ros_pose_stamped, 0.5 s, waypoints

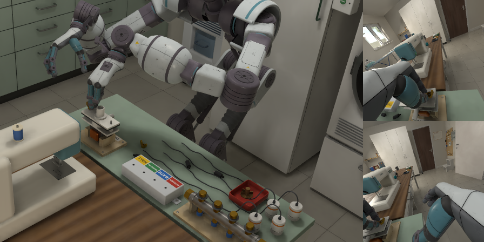R 773 -148 163, 27 65 -71, 92 -39 0, 91, tips 21 2 153, 30 113 155, 6 113 155. L 819 57 135, 18 -3 -98, -89 -43 -15, 0, tips 21 -48 153, 25 -68 155, 9 -56 78. Base. Camera 1898 1350 1211, -64 -53 -55, -68 72 10
right_pose: {position: {x: 0.7728, y: -0.1482, z: 0.1631}, orientation: {x: -0.770, y: -0.512, z: -0.316, w: 0.212}}
right_gripper: {position: 0.0905}
right_thumb: {thumb_x: 0.0214, thumb_y: 0.0023, thumb_z: 0.1533}
right_index: {index_x: 0.0296, index_y: 0.1135, index_z: 0.1550}
right_middle: {middle_x: 0.0061, middle_y: 0.1130, middle_z: 0.1548}
left_pose: {position: {x: 0.8190, y: 0.0568, z: 0.1350}, orientation: {x: -0.842, y: 0.532, z: -0.084, w: 0.036}}
left_gripper: {position: 0.0000}
left_thumb: {thumb_x: 0.0214, thumb_y: -0.0480, thumb_z: 0.1527}
left_index: {index_x: 0.0250, index_y: -0.0677, index_z: 0.1547}
left_middle: {middle_x: 0.0087, middle_y: -0.0557, middle_z: 0.0784}
base: {forward: 0.0000, left: 0.0000, turn_left: 0.000}

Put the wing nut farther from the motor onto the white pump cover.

right_pose: {position: {x: 0.7730, y: -0.1484, z: 0.1628}, orientation: {x: -0.770, y: -0.512, z: -0.316, w: 0.212}}
right_gripper: {position: 0.0906}
right_thumb: {thumb_x: 0.0218, thumb_y: 0.0030, thumb_z: 0.1532}
right_index: {index_x: 0.0295, index_y: 0.1137, index_z: 0.1550}
right_middle: {middle_x: 0.0061, middle_y: 0.1132, middle_z: 0.1548}
left_pose: {position: {x: 0.8191, y: 0.0567, z: 0.1331}, orientation: {x: -0.844, y: 0.528, z: -0.084, w: 0.036}}
left_gripper: {position: 0.0001}
left_thumb: {thumb_x: 0.0214, thumb_y: -0.0472, thumb_z: 0.1526}
left_index: {index_x: 0.0249, index_y: -0.0692, index_z: 0.1548}
left_middle: {middle_x: 0.0087, middle_y: -0.0558, middle_z: 0.0781}
base: {forward: 0.0001, left: 0.0000, turn_left: 0.000}
